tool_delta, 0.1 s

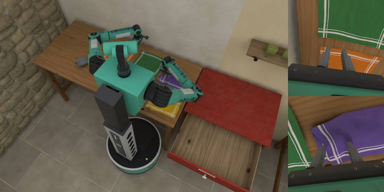R 143 1553 1154, 0 100 0, 85 0 -52, 54. L -104 1465 1439, 1 100 0, -47 1 -88, 28. Base. Camera 2385, -3 85 52, 100 4 0

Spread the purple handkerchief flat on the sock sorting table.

R500500490500500500500 L500500500 B500500500
